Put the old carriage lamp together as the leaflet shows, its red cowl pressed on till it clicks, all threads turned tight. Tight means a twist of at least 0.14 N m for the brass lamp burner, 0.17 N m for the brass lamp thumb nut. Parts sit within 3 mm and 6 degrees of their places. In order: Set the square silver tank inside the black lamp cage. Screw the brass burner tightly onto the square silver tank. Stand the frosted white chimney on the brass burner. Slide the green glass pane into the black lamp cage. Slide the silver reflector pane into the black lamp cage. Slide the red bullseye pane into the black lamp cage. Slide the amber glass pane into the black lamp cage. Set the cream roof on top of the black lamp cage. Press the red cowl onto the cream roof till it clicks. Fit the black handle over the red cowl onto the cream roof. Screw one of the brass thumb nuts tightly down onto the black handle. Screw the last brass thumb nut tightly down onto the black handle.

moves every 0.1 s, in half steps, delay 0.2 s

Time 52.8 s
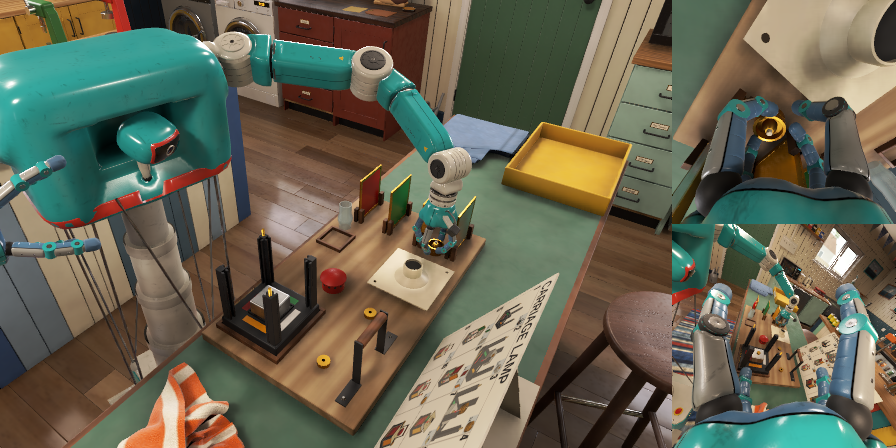C537 R411589376571507570566526430126t500427623i572500623m500572623r428500623e328634369 L557680469496600497439495421054t500519620i515500619m500452625r485500619e519597523

Lm500521498
Lt500511503i519500504m500524497r484500504
Li508500502m500523496r487500503
Lm500518496r490500503
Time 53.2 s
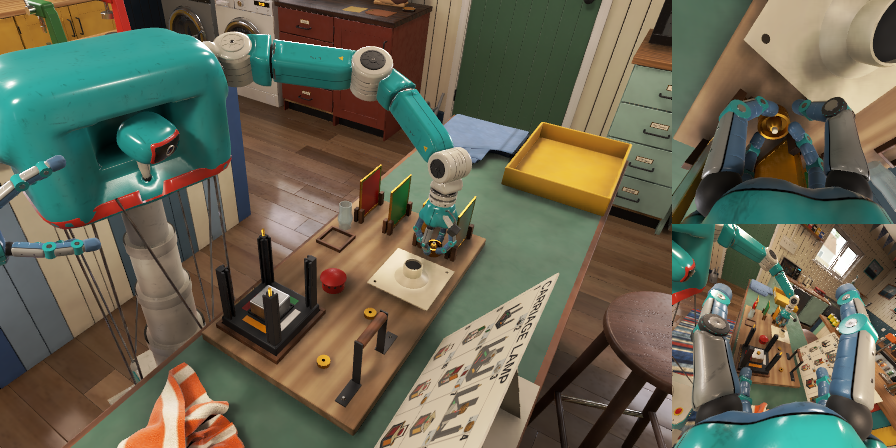C537 R411589376571507570566526430126t500427623i572500623m500572623r428500623e328634369 L557680468496600497439495421051t500526623i524500622m500462624r478500621e519597523

Li499500500m500513496r493500502
L496508501
Lm500503499r499500500
L496508501m500500501r501500500
